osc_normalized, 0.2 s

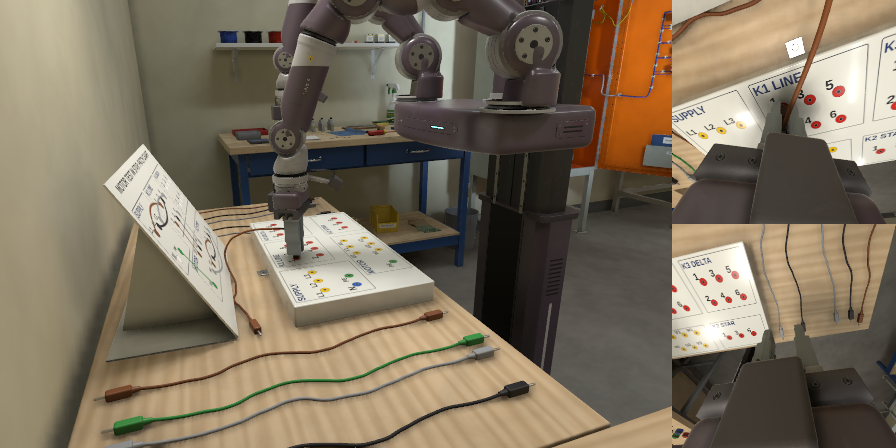R 372 -298 1035, 0 0 -100, 1 -100 0, 30. L 452 39 885, -1 0 -100, -49 -87 0, 12. Base. Camera 635 877 1210, -29 -90 -31, -95 32 -3

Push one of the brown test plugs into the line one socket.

[0.000, 0.000, 0.000, 0.000, 0.000, 0.000, 0.37, 0.000, 0.000, 0.000, 0.005, 0.007, 0.000, 0.50, 0.000, 0.000, 0.000]
